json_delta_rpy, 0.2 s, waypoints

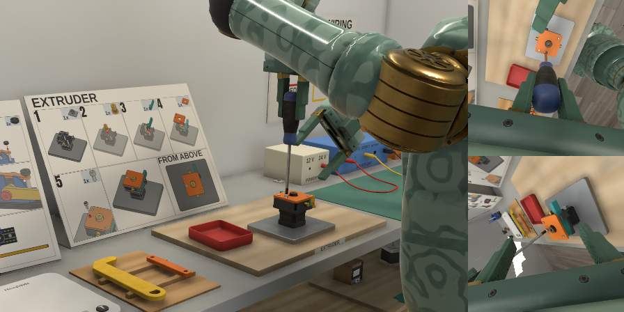R 498 -145 149, 15 75 -65, -27 -60 -75, 90. L 482 -50 254, 1 0 -100, -100 -7 -1, 29. Base. Camera -304 951 450, 66 -71 -22, -73 -69 4

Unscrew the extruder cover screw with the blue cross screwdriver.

{"right": {"position": {"x": 0.1, "y": 0.4, "z": 0.3}, "rotation": {"roll": -0.2, "pitch": -0.1, "yaw": -0.1}}, "left": {"position": {"x": 1.1, "y": -0.4, "z": -2.7}, "rotation": {"roll": -0.5, "pitch": 0.6, "yaw": 48.6}, "grip": 0.00}, "base": {"forward": 0.4, "left": 0.6, "turn_left": 0.0}}
